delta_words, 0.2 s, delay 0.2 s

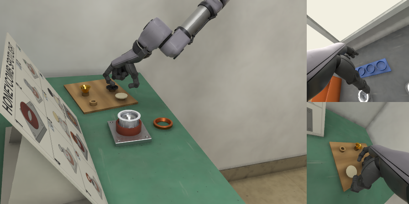R -83 384 901, 0 100 0, -94 0 33, 29, tips 15 16 108, 24 76 109, 5 44 74, -11 40 66, -27 38 59. L 163 182 -132, 0 100 0, 84 0 55, 96, tips 15 12 123, 26 -105 124, 5 -106 125, -16 -106 122, -40 -102 103. Base. Camera 437, 3 43 90, 100 -6 0

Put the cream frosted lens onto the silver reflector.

R down 20 tipaway 0 close 1t500500500i500500500m500500500r500500500l500500499 L right 0 B500500500
